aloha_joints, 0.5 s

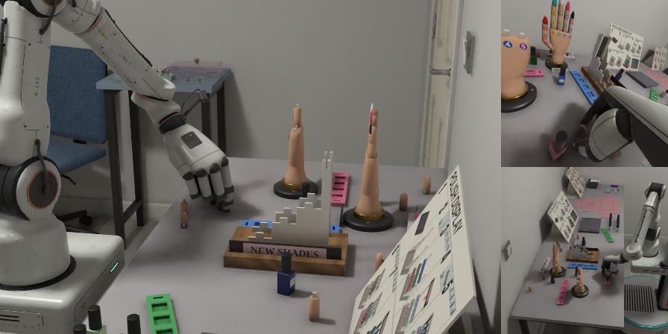R joints -69 7 127 -66 71 129, 357 346 22, 18 19 -97, 71 -71 0, 16, tips 22 39 177, 21 91 178, 9 62 105, -14 57 94, -30 55 84. Torso joints 389. Base. Camera 696 -1104 627, -17 93 -33, 98 18 -1
[-1.211, 0.117, 2.223, -1.158, 1.236, 2.254, 0.12, 0.022, 0.039, 0.177, 0.021, 0.091, 0.178, 0.009, 0.062, 0.105, -0.014, 0.057, 0.094, -0.030, 0.055, 0.084, 0.389, 0.000, 0.000, 0.000]

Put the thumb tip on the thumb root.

[-1.210, 0.118, 2.225, -1.159, 1.234, 2.257, 0.00, 0.022, 0.048, 0.177, 0.023, 0.081, 0.178, 0.009, 0.062, 0.105, -0.014, 0.057, 0.094, -0.030, 0.055, 0.084, 0.389, 0.000, 0.000, 0.000]
